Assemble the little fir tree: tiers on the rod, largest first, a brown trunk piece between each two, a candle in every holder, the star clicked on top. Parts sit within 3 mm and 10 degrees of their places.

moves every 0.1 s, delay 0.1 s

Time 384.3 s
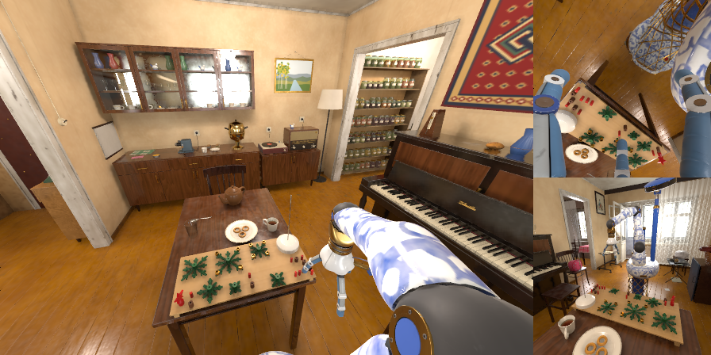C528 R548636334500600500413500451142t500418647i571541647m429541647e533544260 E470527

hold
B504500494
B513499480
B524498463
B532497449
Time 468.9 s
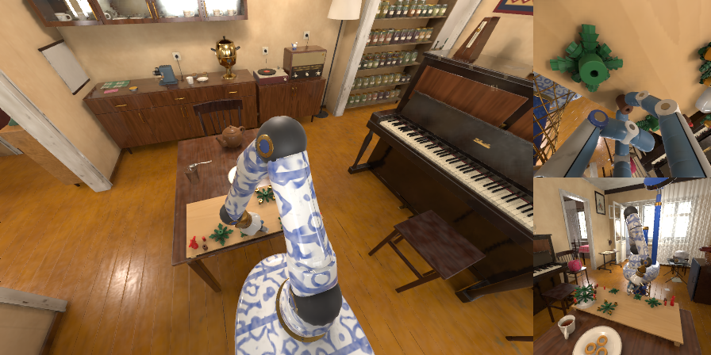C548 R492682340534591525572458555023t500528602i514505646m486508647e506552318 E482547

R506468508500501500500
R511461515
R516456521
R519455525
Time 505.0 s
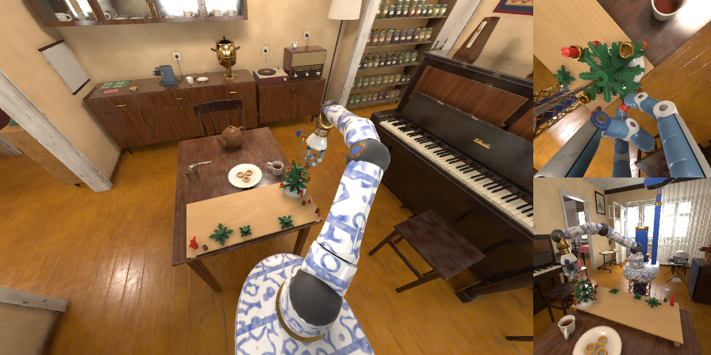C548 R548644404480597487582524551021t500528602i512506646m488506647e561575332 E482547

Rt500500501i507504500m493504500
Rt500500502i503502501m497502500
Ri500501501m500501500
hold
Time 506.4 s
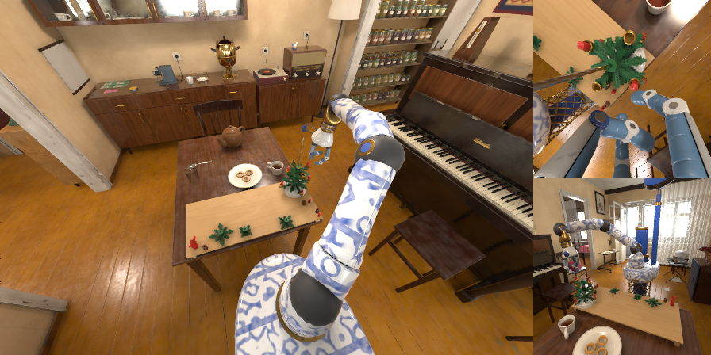C548 R552636399478597491589524539034t500529602i520511647m480512646e563567324 E482547

R503518482499518500500
R501519484500518501500
R499520486500518501500
R499520487500518500500
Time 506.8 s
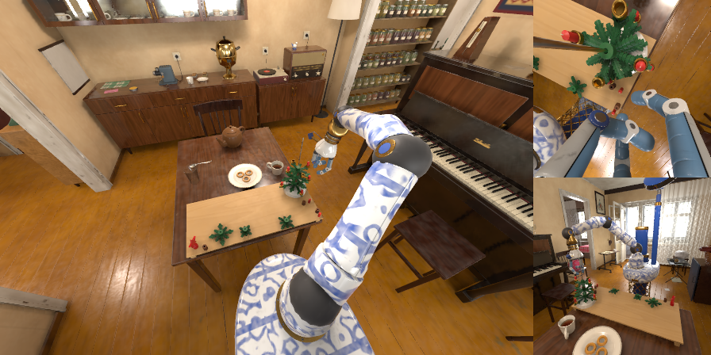C548 R554643391476597496596524513033t500528603i520511647m480512646e566560315 E482547

R498521487500518500500
R497521487500518500500
R497521488500517500500
R498523488500517500500
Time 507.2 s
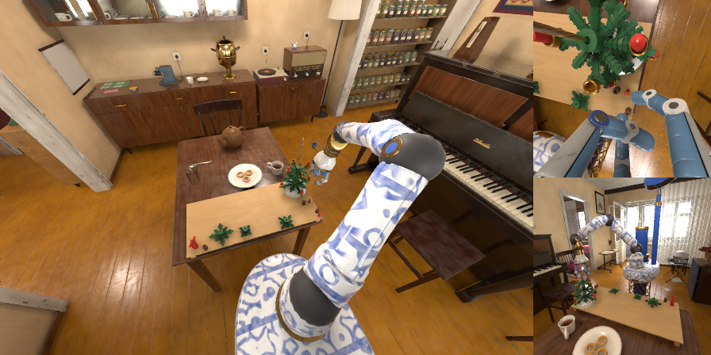C548 R553652386476597503596524487034t500529602i520511647m480512646e565556311 E482547

R498525487500518500500
R497526488500517499500e499498497
R497526489500514499500
R498524492501511500500
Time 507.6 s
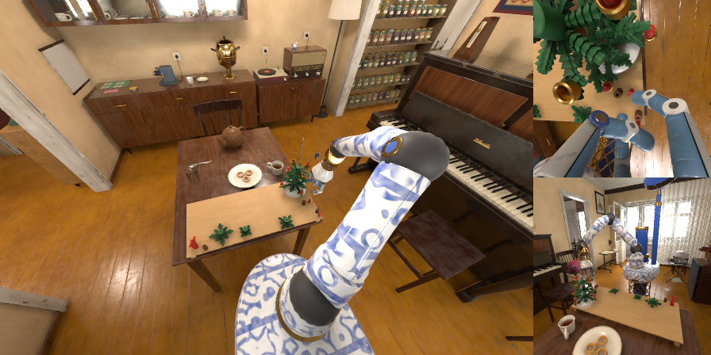C548 R552662381478597508590524463033t500528603i520511647m480512646e564555309 E482547

R499519495501506500500
R500513498500502500500
R500506500
hold
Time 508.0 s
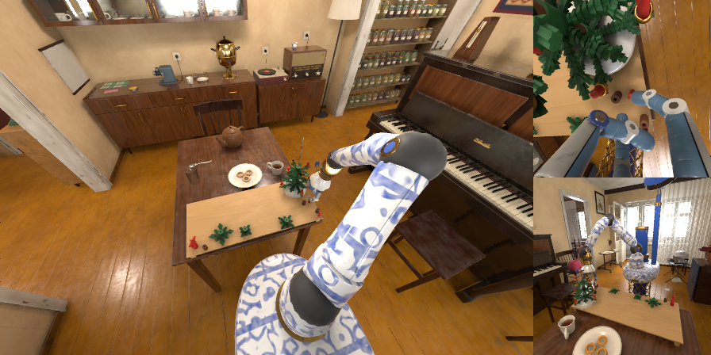C548 R551671378479597511585524453034t500529602i520511647m480512646e565556310 E482547

R500500500
hold
R500501500
R500505500
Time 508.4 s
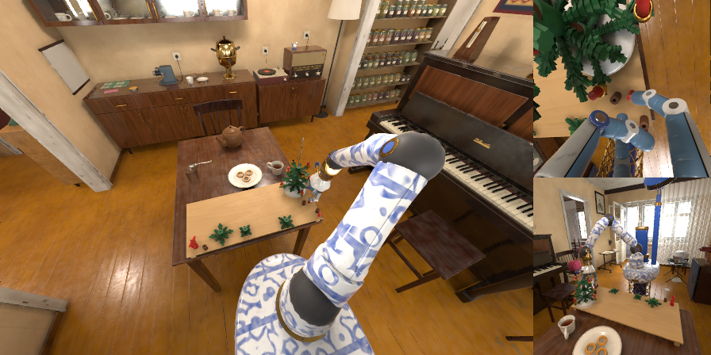C548 R551671378479597511585524454034t500529602i520511647m480512646e565556311 E482547

R500510500
R500516500
R500520500
R500517500
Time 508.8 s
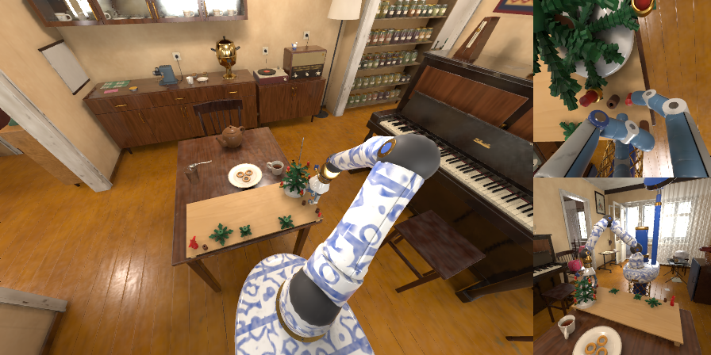C548 R551677378479597511585524454034t500529602i520511647m480512646e565558313 E482547

R500510500
R500505500
hold
hold
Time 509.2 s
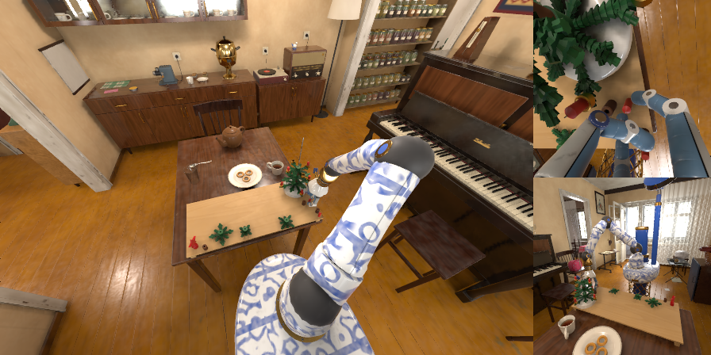C548 R551681378479597511585524454034t500529602i520511647m480512646e566561315 E482547

hold
Ri491495500m508495500
Rm509495501
Ri492495500m509495500
hold
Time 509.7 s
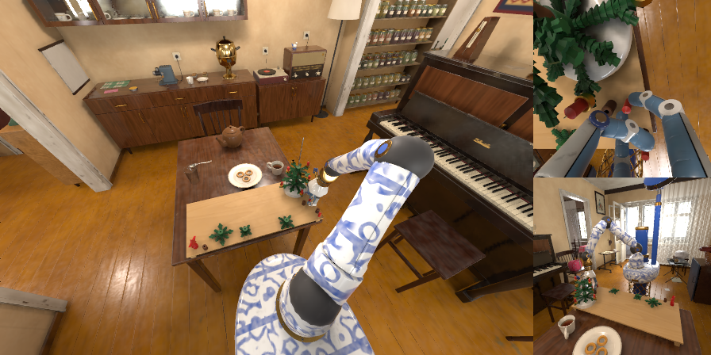C548 R551681378479597511585524454026t500528603i514508647m485509647e566561315 E482547

Ri496498500m505498499
Ri494499498m506497498
Ri492499497m508497497
Ri490499496m509497496
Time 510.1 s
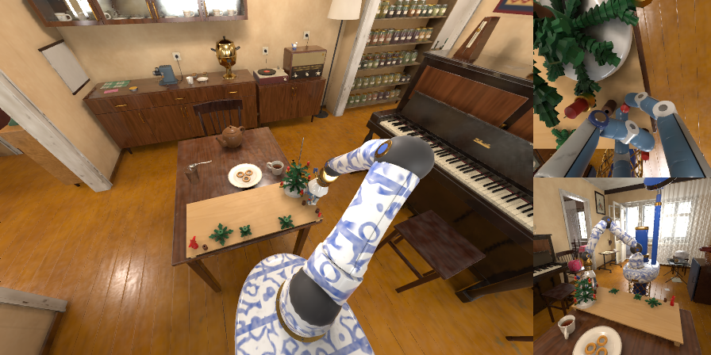C548 R551681378479597511585524454021t500529602i512506648m488506648e566561315 E482547

Ri488499495m511498495
Ri487500494m512498494
hold
hold
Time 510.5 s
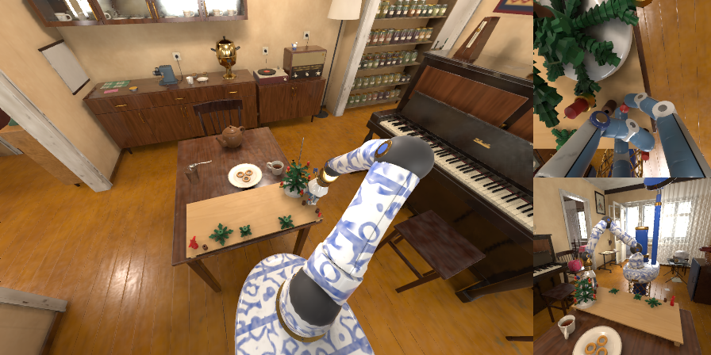C548 R551681378479597511585524454020t500529602i511506647m488505647e566561315 E482547

R500494500
R500487500
R499476499
R498465499500502500500e492482482
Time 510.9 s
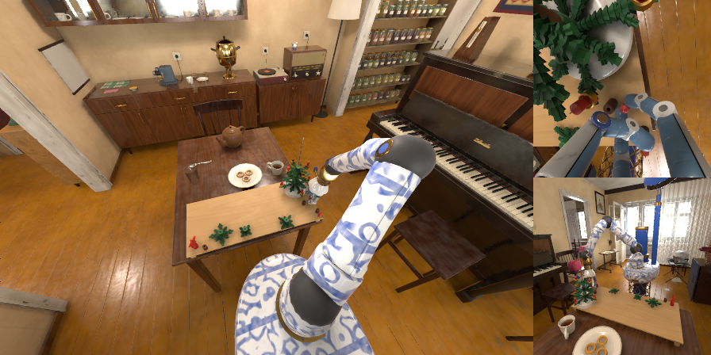C548 R551678378479597511585524454020t500528603i511506647m488505647e566560314 E482547

R496455498500506500500e487477477
R494448498500509500500e480473474
R492445497500511500500e476473473
R491446498500511501500
